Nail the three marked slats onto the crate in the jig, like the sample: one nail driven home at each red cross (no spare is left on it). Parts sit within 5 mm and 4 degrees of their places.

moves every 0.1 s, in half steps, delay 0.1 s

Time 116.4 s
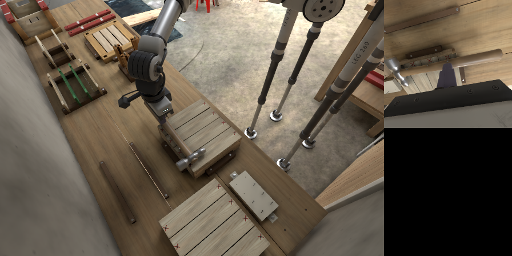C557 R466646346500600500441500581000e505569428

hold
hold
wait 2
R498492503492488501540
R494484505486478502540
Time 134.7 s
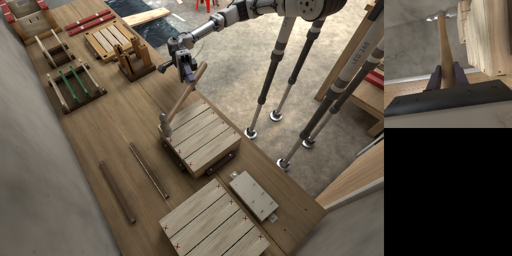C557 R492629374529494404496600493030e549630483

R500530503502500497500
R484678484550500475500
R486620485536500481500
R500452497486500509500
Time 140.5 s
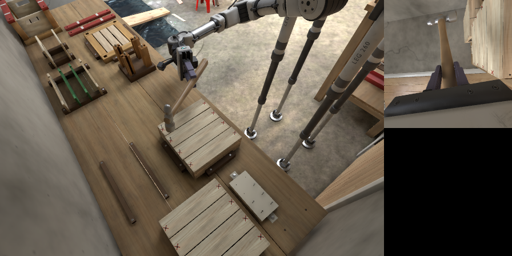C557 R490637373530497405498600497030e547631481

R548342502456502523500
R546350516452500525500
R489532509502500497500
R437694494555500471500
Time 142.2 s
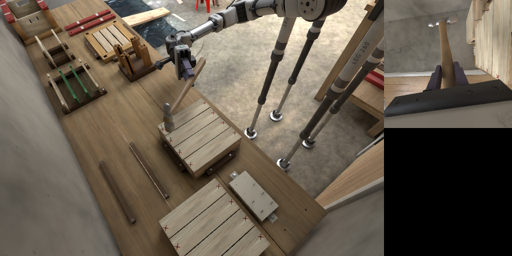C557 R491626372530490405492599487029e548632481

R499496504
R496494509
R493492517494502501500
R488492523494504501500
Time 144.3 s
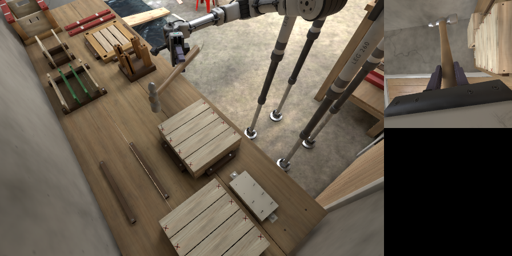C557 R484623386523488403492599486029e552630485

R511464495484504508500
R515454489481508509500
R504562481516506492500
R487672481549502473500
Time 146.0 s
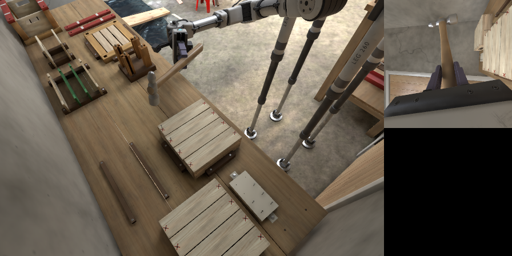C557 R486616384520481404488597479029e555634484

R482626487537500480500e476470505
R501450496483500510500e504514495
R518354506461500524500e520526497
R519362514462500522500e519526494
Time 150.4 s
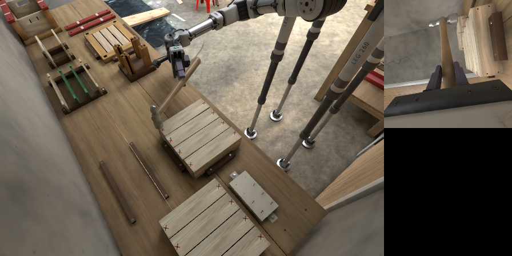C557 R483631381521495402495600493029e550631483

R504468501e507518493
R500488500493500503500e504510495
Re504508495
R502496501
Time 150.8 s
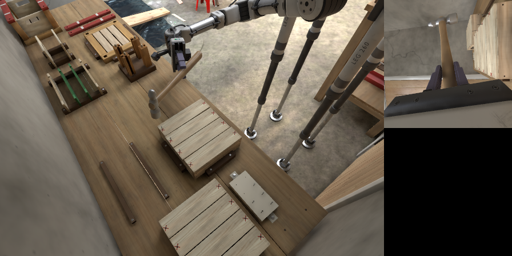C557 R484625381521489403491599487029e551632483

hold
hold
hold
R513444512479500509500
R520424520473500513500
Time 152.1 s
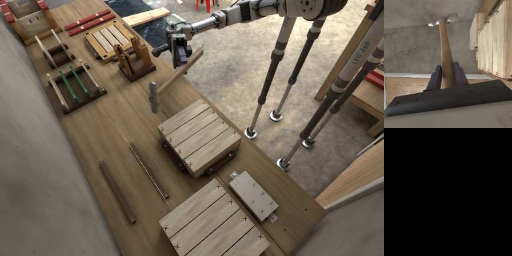C557 R486618383522483404488597480029e554634483

R473632486538500478500e469466505
R504446495485500511500e504504501
R528342505455502524500e530528499
R532350518452500525500e531536495
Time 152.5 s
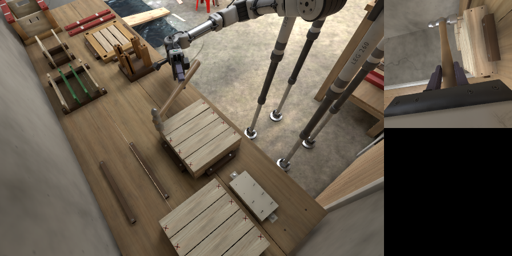C557 R483635381521496402497600496030e550631483

R500532507502500497500e504506498
R465696490554500470500e464470499
R472634487538500478500e472476497
R502456494487500508500e502508497
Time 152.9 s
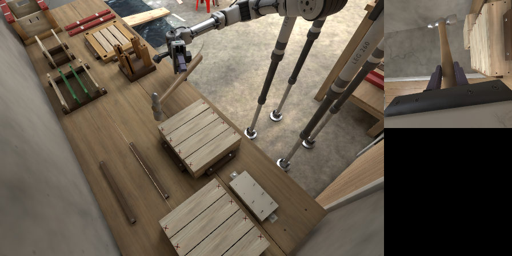C557 R483637382521497402498600496029e551631484

R517394497473502517500e517516500
R513418502475500514500e512520497
R504466501485500507500e507518493
Re504510495
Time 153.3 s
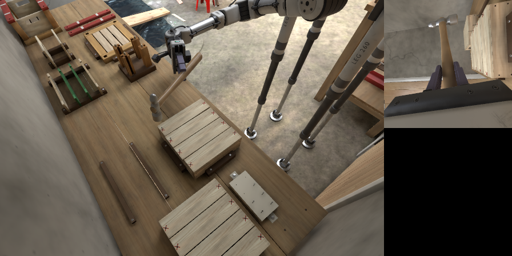C557 R484627381521490403492599488029e551632483

Re502506497
Re501508496
hold
hold
hold
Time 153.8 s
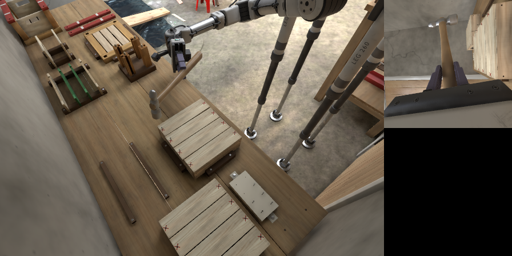C557 R484626381521489403491599487029e552632483

R532516493500500500500
R564536487508500499500
R581552484514498505500
R569558486515494513500
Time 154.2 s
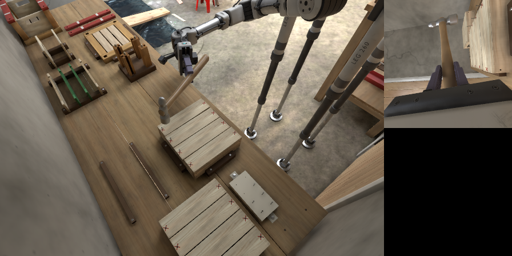C557 R492631379520494402493599493029e556633485

R540558492512488521500
R508546499509484529500
R488526503507482535500
R484510506505480534500
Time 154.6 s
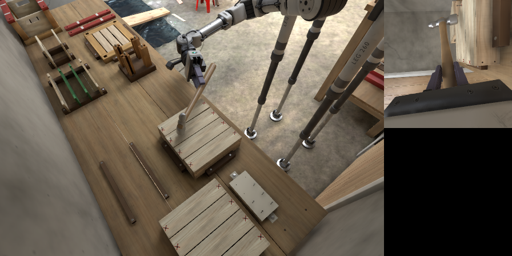C557 R499642378529509405477597502029e558631487

R483502507505478534500
R481500506504478532500
R481500506504480532500
R481500506504480532500
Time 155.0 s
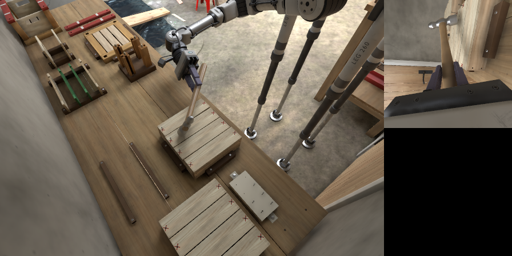C557 R495643379540522411455589503029e548626484

R481502506503480534500
R482504504500478534500
R482506504497482535500
R484506506497484535500
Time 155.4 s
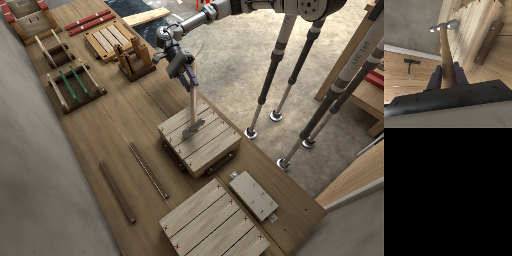C557 R491644381546535418435576497029e540622481

R484508506497484535500
R484508506497484535500
R485510504497484535500
R488512503497488535500
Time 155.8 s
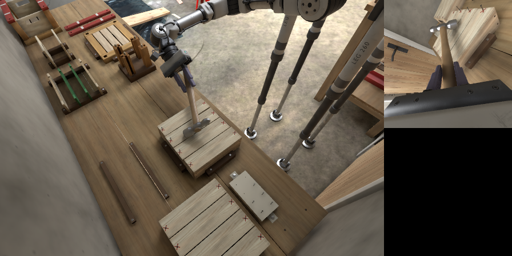C557 R488646382546545423419558486029e537621479

R493514503499494536500
R502516501498498538500
R506518502496502539500
R509520501496504539500
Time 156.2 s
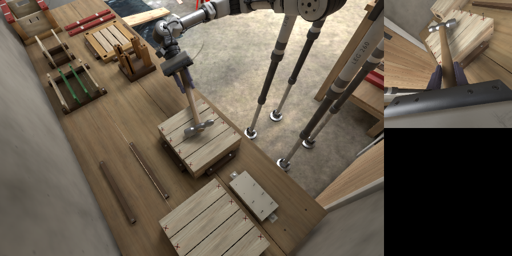C557 R488649382536554424408534480029e538622480

R509520501498504538500
R508518503496502536500
R506516502497502532500
R504516501502502524518
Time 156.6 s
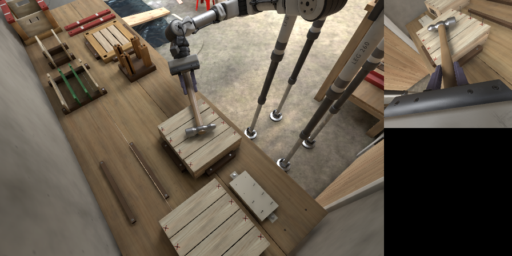C557 R489653382519558421402507481029e548626484

R502510501503500512500
hold
hold
R500500500
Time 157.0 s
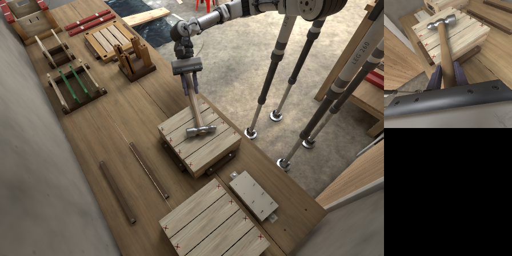C557 R490654382514560421402498481034e552628486

hold
hold
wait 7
R498502499
hold
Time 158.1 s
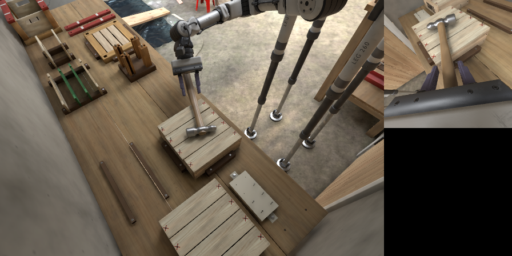C557 R490654382514561422402499481047e552628486

R500502500
hold
hold
R500512503506500499500
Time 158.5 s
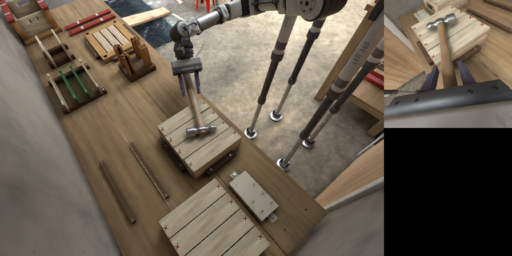C557 R489655382514561422402499481047e552628486

R501520506510500497500
R502516504508500499500
hold
R502502501
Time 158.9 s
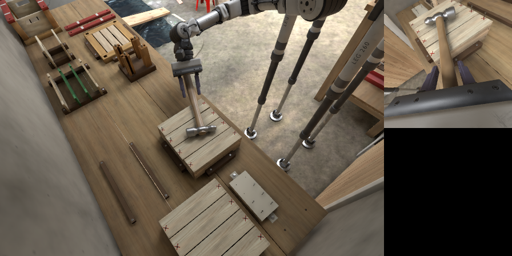C557 R490657383515564425402501481047e551627486

hold
R500502500500500500460
R500502500500500500460
R500500500498500499460
R500500500498500499460
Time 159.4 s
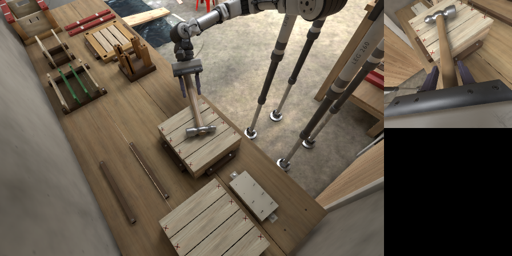C557 R490657383515565425402500481040e551626486

hold
hold
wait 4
R500472500
R500442500
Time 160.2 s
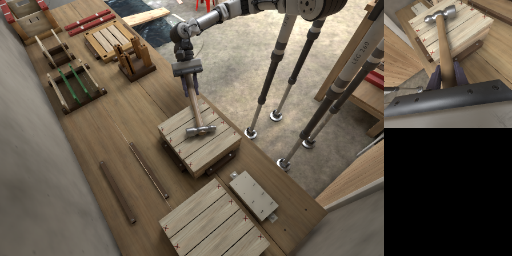C557 R490657383515565425402501481030e551626486

R501410498497502498500
R503398500493502490500
R501422498491506479500
R500458500488508469500
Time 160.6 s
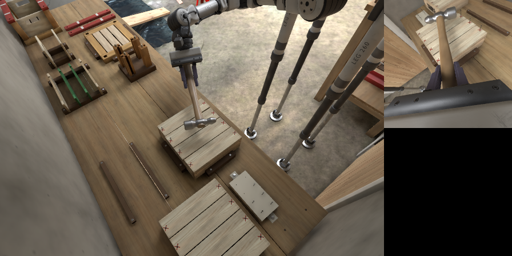C557 R490642383516565426402503482029e547619488

R500482500489510465500
R501486498487510463500
R503486500487512463500
R503488500487510463500
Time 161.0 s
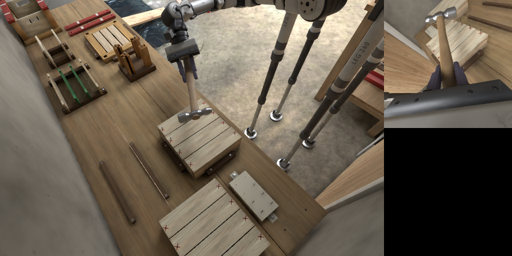C557 R490637383525556421404525488029e545618487

R500488500490510463500
R501488498487510463500
R500486500487510463500
R499486502484510464500
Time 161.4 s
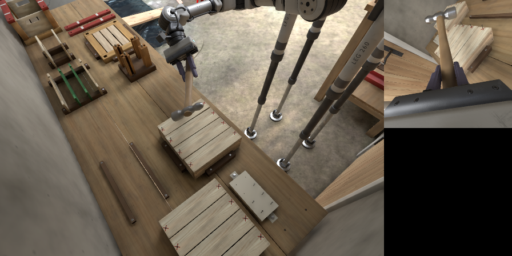C557 R490635383532544416413549493029e545620485

R499486502487510463500
R500486500487510463500
R500486500489508465500
R498486499487508466500
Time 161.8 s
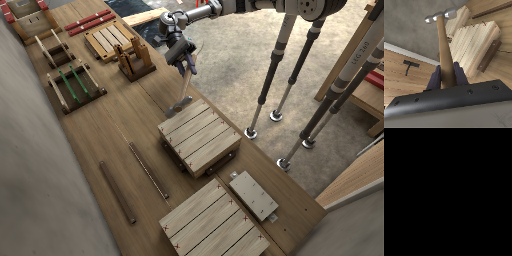C557 R490632383535529411429570495029e546624485

R497486500486508465500
R497486500486510465500
R497486500489510465500
R498486499489508465500
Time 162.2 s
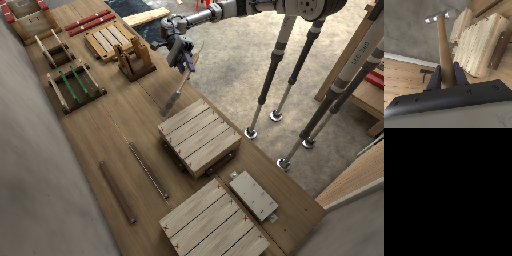C557 R490630383534514407448585494029e548627484

R497486500487508466500
R497486500487510466500
R496486502487510466500
R497486500487508466500
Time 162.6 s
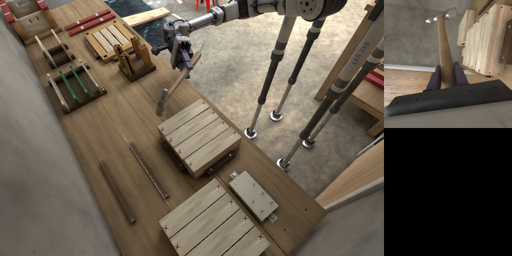C557 R489628383530501405471596492029e551630484

R497488500488506472500
R499490502489506477500
R499494502492504487500
hold
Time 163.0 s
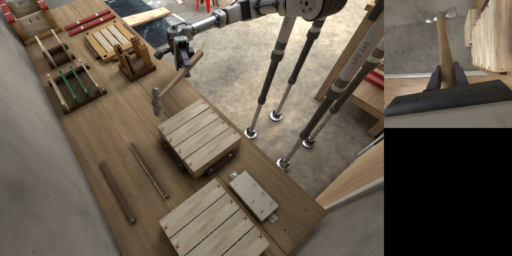C557 R488626383524490403493599488029e554632485

hold
hold
hold
R502496501
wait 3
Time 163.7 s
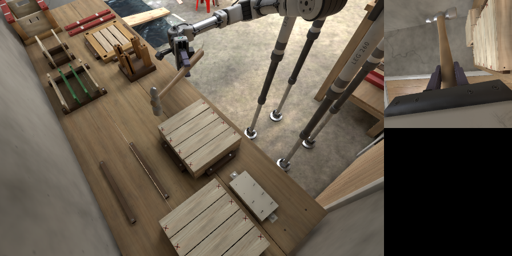C557 R488626383522489403495599488029e555632485

hold
hold
R501494498
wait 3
R510448500479498512500
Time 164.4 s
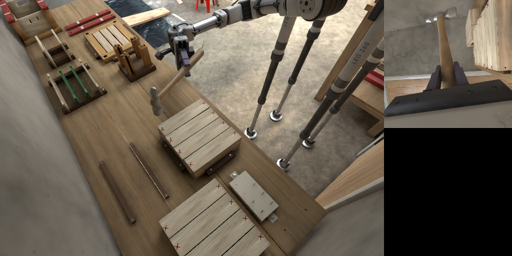C557 R488625383522489403495599488029e555632485

R513430499471498516500
R490562490511498495500e482490497
R462708485557500469500e456454503
R471636489540500479500e470470501
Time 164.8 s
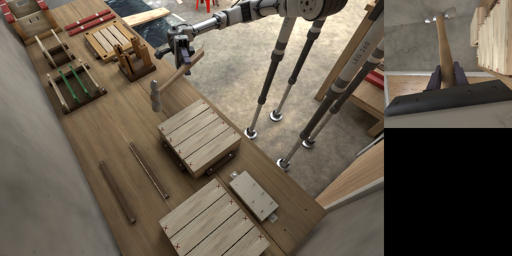C557 R487630382524491403496599490030e554634484

R504446495485500511500e505512496
R526344504458502524500e532526503
R532350518454500526500e533532499
R500532507505500496500e503502500
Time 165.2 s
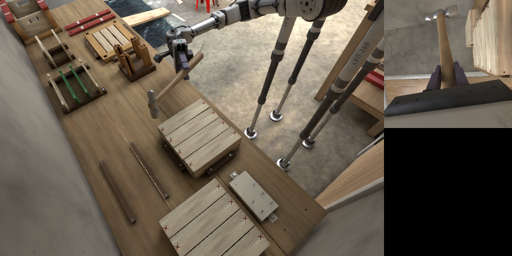C557 R488622381524485404491598483030e552632484

R465694490555500468500e464468499
R472632487538500478500e472478497
R504448495483500510500e505510496
R528344505458502524500e532524503
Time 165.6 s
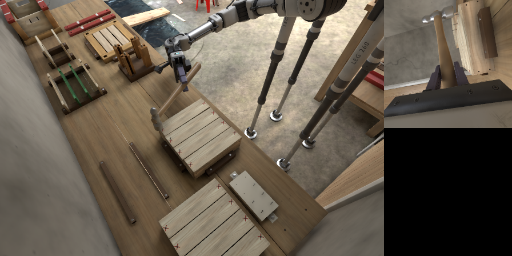C557 R485640380524497403500600497030e549631483

R532350518454500526500e531532498
R498532506505500496500e503504500
R464696491554500470500e464468499
R472632487538500478500e472478497
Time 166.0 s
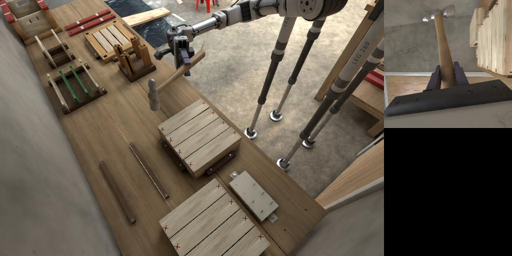C557 R487630382524491403496599489030e553633484

R504446495485500511500e505510496
R528342505457502526500e530526502
R533352516453500528500e531534495
R498534506505500496500e503504500
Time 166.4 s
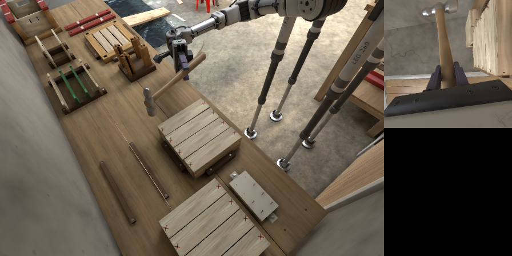C557 R488622381524485404491598483030e552632484

R464696491555500468500e464468499
R472634487538500478500e471476499
R505446494486500509500e504508498
R528340505457502526500e532528501
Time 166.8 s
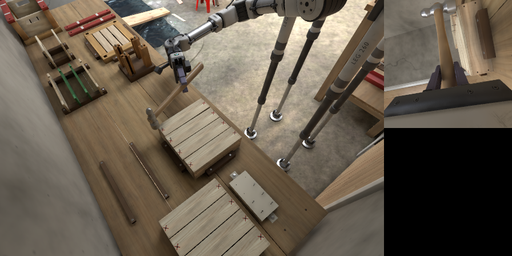C557 R484641380523499403501600499030e549631483

R532352518456500527500e532536496
R498534506507500497500
R465696490555500468500
R472634487539500476500
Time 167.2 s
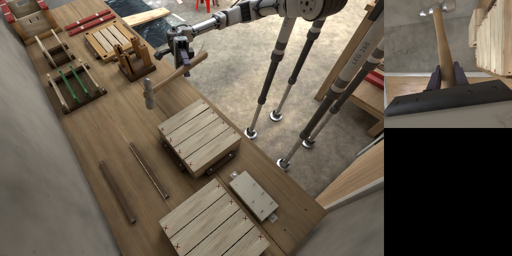C557 R487631381523492403495599491029e553634483

R504448495487500508500
R528342505457502526500
R532350518453500528500
R498534506505500496500
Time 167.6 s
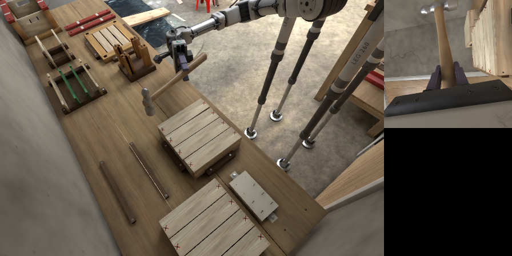C557 R488623381523486404492598484029e552633483

R464696491555500468500e461462499
R472634487538500478500
R502456494489500509500
R517394497473500517500
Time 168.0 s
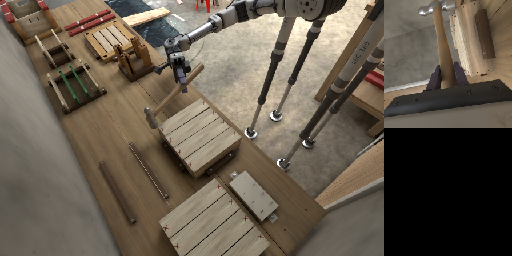C557 R484641380523499403502600500029e549631482

R513418502476500517500
R504468501485500507500
R502488501
hold
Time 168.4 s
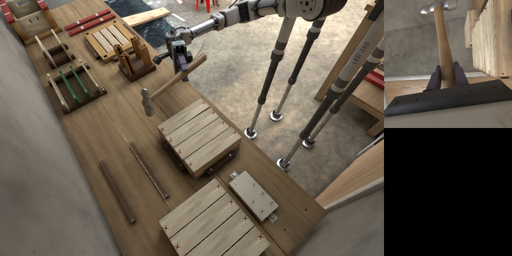C557 R486627380524490403495599488029e551633483

R502496501495500504500
hold
hold
hold
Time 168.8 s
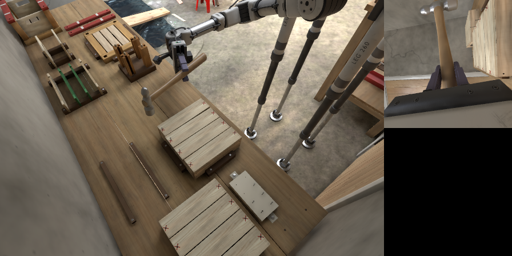C557 R486627380524489403495599487029e552633482

R527442500480482518500
R542422503474466526500
R499556502513470502500
R440706501558488470500e427460472
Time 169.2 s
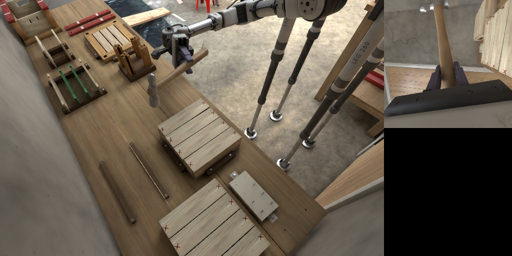C557 R491618380539483409487597477029e549634480

R455636494540498479500e458472487
R507448490486502509500e505498506
R550338496454502526500e542520520
R549346511451500527500e539528511
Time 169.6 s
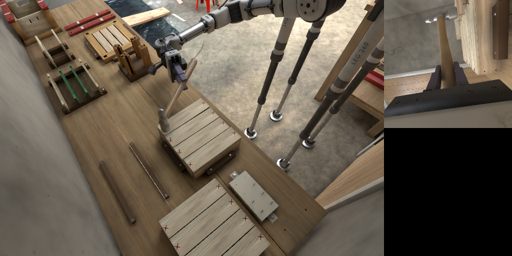C557 R486632379540495408495600492029e541629478

R489534512505500496500e498504496
R435698505555500468500e452478475
R455636497539500476500e464484481
R505454489487500508500e506504502
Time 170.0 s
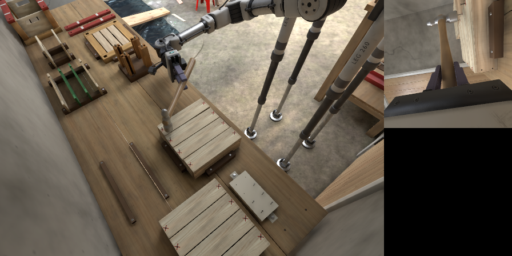C557 R483644380540502408501600502030e541629478

R529390491470502518500e525512513
R518418498472500515500e515514503
R504468501e506510499
Re501506498
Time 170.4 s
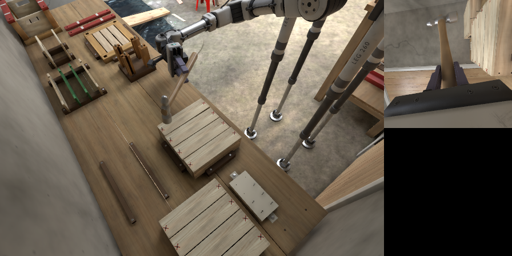C557 R486628379540491409492599486029e542630478

hold
hold
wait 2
R502498501494500501500
R508468506484512501500
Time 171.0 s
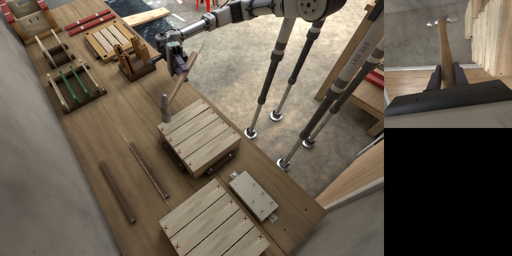C557 R486627379540491409492599487029e542630478

R519416514466532503500
R505478514486536495500
R468654499541520473500
R455696490555504468500
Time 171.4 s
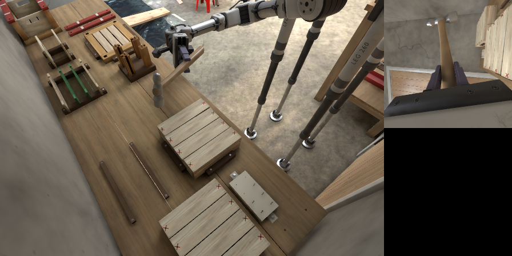C557 R488619381524480405489597477029e553636482

R485542489509498494500
R522382496466500520500
R540318509453502528500
R521428512475500514500
